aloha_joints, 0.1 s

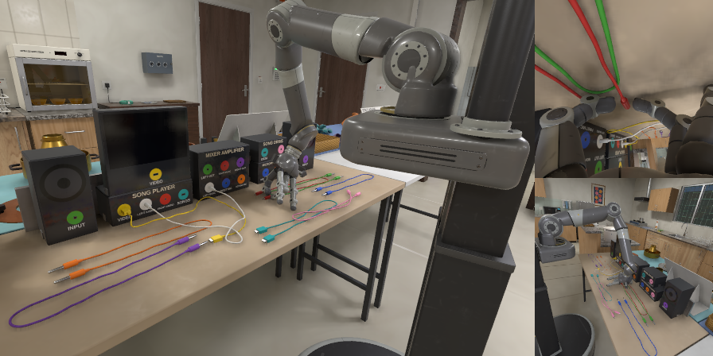R joints 13 69 -31 103 -76 -70 -49, 505 -193 6, 23 45 -86, -82 57 8, 25, tips 0 -25 156, 30 125 156, 0 24 160, -30 125 156. Torso joints 867. Base. Camera -7 718 437, 47 -82 -32, -86 -51 4
[0.233, 1.212, -0.539, 1.802, -1.319, -1.224, -0.852, 0.17, 0.000, -0.025, 0.156, 0.030, 0.125, 0.156, 0.000, 0.024, 0.160, -0.030, 0.125, 0.156, 0.867, 0.000, 0.000, 0.000]

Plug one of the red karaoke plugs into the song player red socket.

[0.235, 1.219, -0.538, 1.798, -1.319, -1.222, -0.848, 0.13, 0.000, -0.022, 0.158, 0.030, 0.125, 0.157, 0.000, 0.019, 0.160, -0.030, 0.125, 0.156, 0.867, 0.000, 0.000, 0.000]
